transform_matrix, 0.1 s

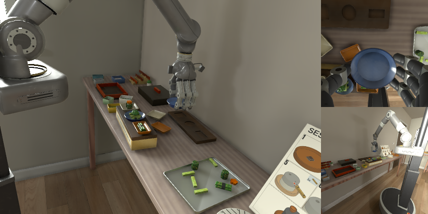R 584 -199 204, 0 0 -100, -39 -92 0, 92, tips 0 -61 176, 30 47 178, 0 54 178, -30 46 178. Base. Camera -161 -780 580, 67 62 -40, 70 -71 9
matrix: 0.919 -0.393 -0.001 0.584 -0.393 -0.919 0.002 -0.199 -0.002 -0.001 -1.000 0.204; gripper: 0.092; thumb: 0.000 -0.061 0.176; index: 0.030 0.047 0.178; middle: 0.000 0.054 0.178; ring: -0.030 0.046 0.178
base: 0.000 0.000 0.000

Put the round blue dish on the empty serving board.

matrix: 0.919 -0.394 0.001 0.582 -0.394 -0.919 0.002 -0.199 0.000 -0.002 -1.000 0.205; gripper: 0.078; thumb: 0.000 -0.049 0.176; index: 0.030 0.040 0.177; middle: 0.000 0.048 0.178; ring: -0.030 0.040 0.177
base: 0.033 0.000 -0.002
